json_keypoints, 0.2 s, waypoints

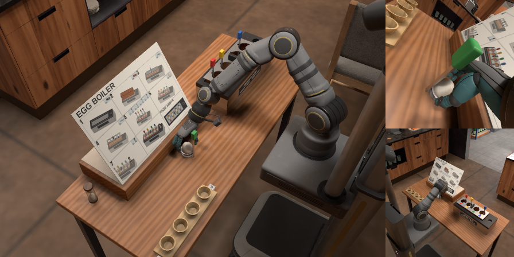R 460 211 46, -11 7 -99, 50 87 0, 54, tips 12 6 105, 18 72 105, 3 72 105. Base. Camera -34 925 1180, 35 -54 -77, -84 -54 -1
{"arm": {"points": [472.4, 202.7, 165.5, 441.2, 178.5, 46.2, 478.1, 242.5, 46.5], "thumb": [12.0, 5.8, 104.5], "index": [17.9, 72.3, 105.3], "middle": [3.1, 72.1, 105.2]}, "base": [0.0, 0.0, 0.000]}

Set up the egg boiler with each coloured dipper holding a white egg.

{"arm": {"points": [467.9, 206.0, 235.7, 448.7, 184.1, 116.0, 468.0, 236.9, 116.4], "thumb": [12.7, 16.1, 104.5], "index": [17.9, 62.0, 105.2], "middle": [3.1, 61.7, 105.2]}, "base": [0.5, 0.1, 0.000]}
